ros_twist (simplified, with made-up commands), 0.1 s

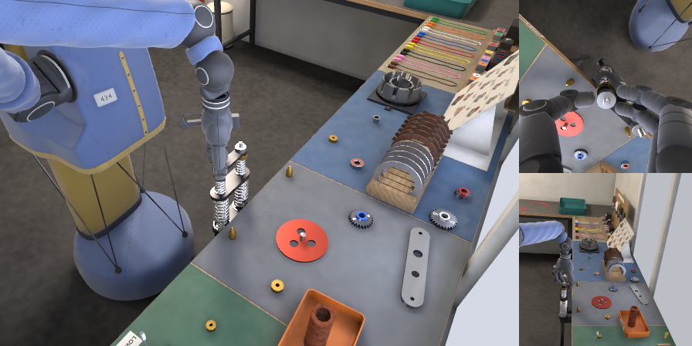R 637 -114 143, -1 0 -100, -65 76 0, 31, tips 0 -28 158, 15 26 160, -15 26 161. Base. Camera 1088 -664 782, -38 63 -68, 84 54 3

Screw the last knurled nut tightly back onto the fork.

twist: {linear: {x: -0.001, y: 0.004, z: 0.002}, angular: {x: 0.00, y: 0.02, z: 1.84}}
gripper: {position: 0.031}
thumb: {thumb_x: 0.000, thumb_y: 0.000, thumb_z: 0.000}
index: {index_x: 0.000, index_y: 0.000, index_z: 0.000}
middle: {middle_x: 0.000, middle_y: 0.000, middle_z: 0.000}
cmd_vel: {linear: {x: 0.000, y: 0.000}, angular: {z: 0.00}}
